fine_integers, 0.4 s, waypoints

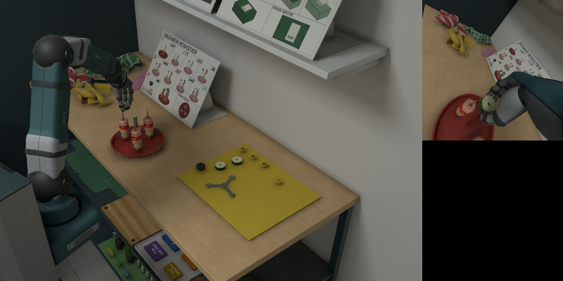R 566 236 181, 0 -1 -100, 92 40 -1, 32, tips 14 22 125, 24 68 126, 6 69 125. Base. Camera -461 -941 1081, 66 49 -57, 60 -80 0
56577,23614,18144,-17158,-26312,132,3196,1438,2161,12474,2391,6850,12574,590,6865,12537,0,0,0

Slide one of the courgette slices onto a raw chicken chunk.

56593,25593,16688,-16821,-26563,20,1700,1508,2874,12374,2309,6267,12439,586,6736,12506,0,4,1
